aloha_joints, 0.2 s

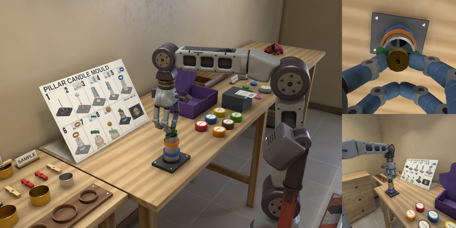R joints -19 -1 92 0 89 -81, 674 132 140, 0 0 -100, -17 99 0, 19, tips 18 -18 147, 18 17 146, -18 6 142, -18 -5 142. Torso joints 34. Base. Camera 55 976 695, 52 -73 -43, -82 -58 0
[-0.325, -0.019, 1.609, 0.002, 1.545, -1.415, 0.15, 0.018, -0.018, 0.147, 0.018, 0.017, 0.146, -0.018, 0.006, 0.142, -0.018, -0.005, 0.142, 0.034, 0.000, 0.000, 0.000]

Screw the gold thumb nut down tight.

[-0.309, -0.028, 1.620, -0.001, 1.544, -0.934, 0.04, 0.018, -0.003, 0.142, 0.018, -0.001, 0.139, -0.018, 0.001, 0.140, -0.018, 0.000, 0.140, 0.034, 0.000, 0.000, 0.000]
